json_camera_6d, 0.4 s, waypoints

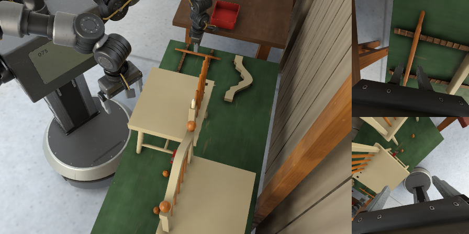R -161 -57 1011, -1 51 86, -75 57 -34, 110. L 111 -371 1737, 0 51 86, -28 83 -49, 34. Base. Camera 1375, 1 -51 -86
{"right": {"position": [-0.161, -0.057, 1.011], "rotation": [0.665, 0.645, -0.377, -0.747, 0.569, -0.344], "gripper": 0.110}, "left": {"position": [0.111, -0.371, 1.737], "rotation": [0.960, 0.244, -0.139, -0.281, 0.825, -0.490], "gripper": 0.034}, "base": [0.000, 0.000, 0.000]}

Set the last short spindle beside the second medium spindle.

{"right": {"position": [-0.161, -0.057, 1.011], "rotation": [0.665, 0.645, -0.377, -0.747, 0.569, -0.344], "gripper": 0.110}, "left": {"position": [0.111, -0.342, 1.784], "rotation": [0.960, 0.244, -0.140, -0.281, 0.825, -0.490], "gripper": 0.034}, "base": [0.000, 0.000, 0.000]}
